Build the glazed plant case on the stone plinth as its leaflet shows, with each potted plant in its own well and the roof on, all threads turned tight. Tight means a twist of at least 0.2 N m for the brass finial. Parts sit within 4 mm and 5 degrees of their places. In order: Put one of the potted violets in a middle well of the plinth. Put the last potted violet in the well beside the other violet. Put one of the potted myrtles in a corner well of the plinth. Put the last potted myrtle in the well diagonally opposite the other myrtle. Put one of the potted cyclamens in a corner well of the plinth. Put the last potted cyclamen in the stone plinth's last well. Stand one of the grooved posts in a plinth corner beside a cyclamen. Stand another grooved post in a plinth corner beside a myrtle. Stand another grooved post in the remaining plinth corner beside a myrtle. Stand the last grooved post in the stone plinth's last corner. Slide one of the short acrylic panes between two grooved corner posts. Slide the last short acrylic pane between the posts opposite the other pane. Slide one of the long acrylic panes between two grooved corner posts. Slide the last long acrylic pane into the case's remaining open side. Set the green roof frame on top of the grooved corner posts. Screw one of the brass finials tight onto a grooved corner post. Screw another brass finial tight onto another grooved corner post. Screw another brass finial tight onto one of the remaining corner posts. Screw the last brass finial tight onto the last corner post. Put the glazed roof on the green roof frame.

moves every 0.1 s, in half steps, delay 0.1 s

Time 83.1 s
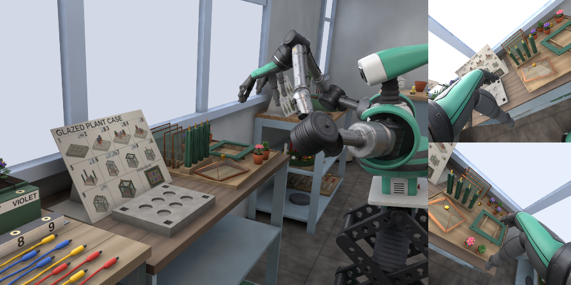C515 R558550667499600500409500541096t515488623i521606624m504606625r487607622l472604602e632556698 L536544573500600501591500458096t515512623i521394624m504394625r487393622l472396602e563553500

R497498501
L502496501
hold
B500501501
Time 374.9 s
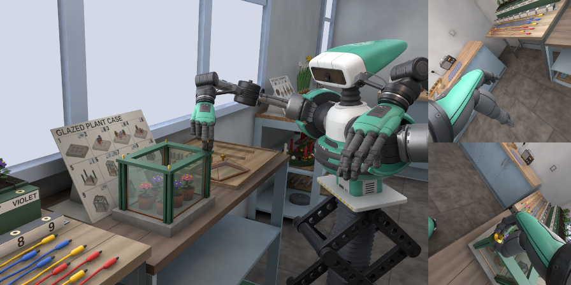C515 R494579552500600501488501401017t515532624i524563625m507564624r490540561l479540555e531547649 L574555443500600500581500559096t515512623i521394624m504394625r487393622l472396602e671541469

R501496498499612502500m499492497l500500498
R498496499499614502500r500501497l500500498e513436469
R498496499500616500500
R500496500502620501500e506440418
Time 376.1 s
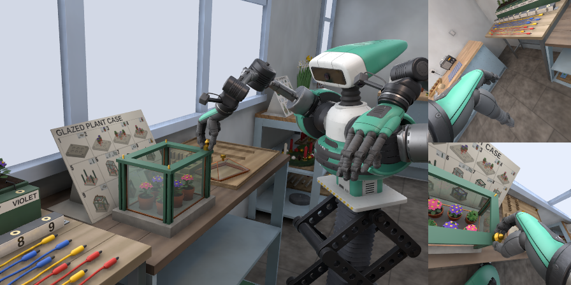C515 R494580552501600500446501584017t515532624i524563625m506564624r490542556l478542551e538527611 L574555443500600500581500559096t515512623i521394624m504394625r487393622l472396602e671541469

Rt502515495r500501500
Rt502510497i498494498m501495498
hold
hold
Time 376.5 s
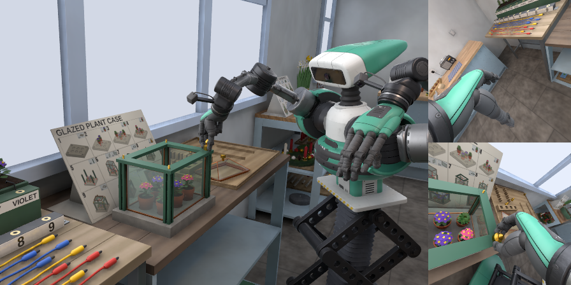C515 R494579552500600500463500593017t515532624i524563625m506564624r490543556l478542551e538530606 L574555443500600500581500559096t515512623i521394624m504394625r487393622l472396602e671541469

Rm500496499
hold
R502494501
hold
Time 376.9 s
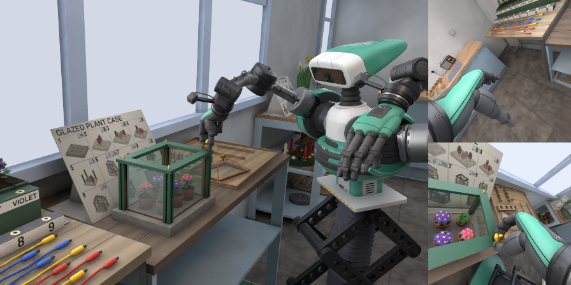C515 R494579552500600500463500593018t515531624i524564625m506564625r490543556l478542551e538530606 L574555443500600500581500559096t515512623i521394624m504394625r487393622l472396602e671541469

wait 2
R500496500500498500500t501507498i499496499m500497499
R500496500500494500500t500502500i500499500m500499500
R502494501500482500500t500499500i500501500m500501500e505482513
R502494501500464500500t500499500i500501500m500502500e509468525
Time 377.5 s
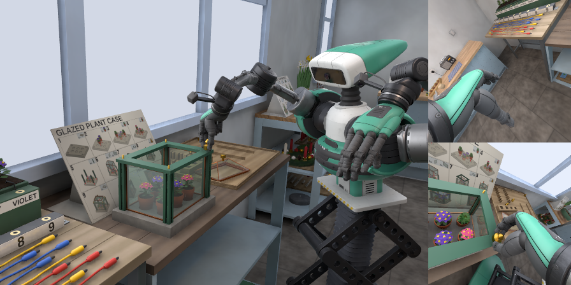C515 R494579552500600500461500592019t515531624i524564625m506564625r490543556l478542551e538529606 L574555443500600500581500559096t515512623i521394624m504394625r487393622l472396602e671541469

R501492503500432500500t500499500i500502500m500502500
R499496502500402500500t500498500i500502500m500502500e500468584
R499498502498386499500t500497500i500503500m500503500
R501500503499384497500
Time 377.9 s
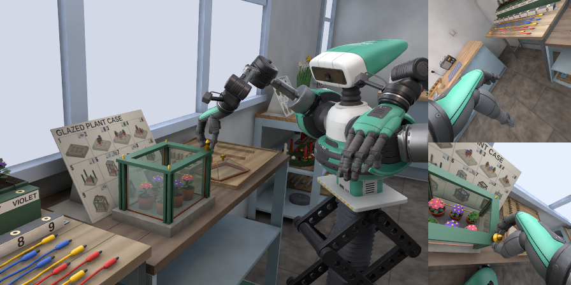C515 R494578552500600501426500567024t515528624i524566625m506567625r490543556l478542551e539523616 L574556443500600500581500559096t515512623i521394624m504394625r487393622l472396602e671541469

R501498503500382500500t500498500r500500501l500500501
R500500500500382500500t500498500i500501500m500501500r500497503l500498504
R500500500498382499500i500501500r500498506l500499503
R500500500498384499500i500501500r500499504l501498505e495550589
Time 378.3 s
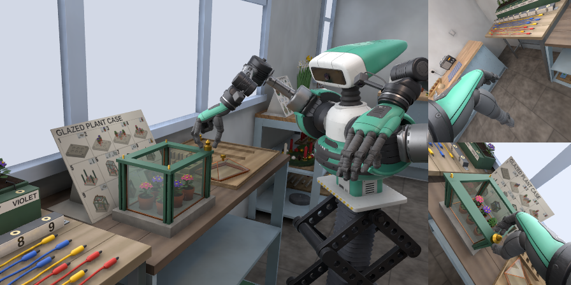C515 R494578552500600501400500492029t515525624i524569625m506570625r490542557l478541552e537526638 L574555443500600500581500559096t515512623i521394624m504394625r487393622l472396602e671541469

R499500502498384499500t500499500r500500502l501500503
R499500502498386499500i500501500r500500502l500500503
R497502501499388497500l500500502
R497502501499388497500r500500502
